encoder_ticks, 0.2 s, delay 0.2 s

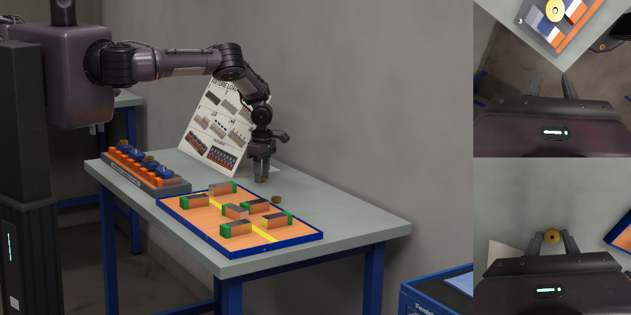R joints 91 27 -125 60 -59 17 25, 596 -260 2, 0 0 -100, -97 -22 0, 42. L joints 111 74 -124 116 -75 -1 -122, 391 346 91, 0 0 -100, -95 -30 0, 39. Torso joints 789. Base. Camera -1131 -1803 744, 69 66 -28, 69 -72 0
3083,2353,627,2735,1374,2238,2335,42,3310,2895,642,3371,1189,2036,655,39,789,0,0,2048

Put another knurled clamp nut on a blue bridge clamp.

3083,2352,627,2734,1374,2239,2334,19,3310,2895,642,3371,1189,2036,655,39,789,0,0,2048
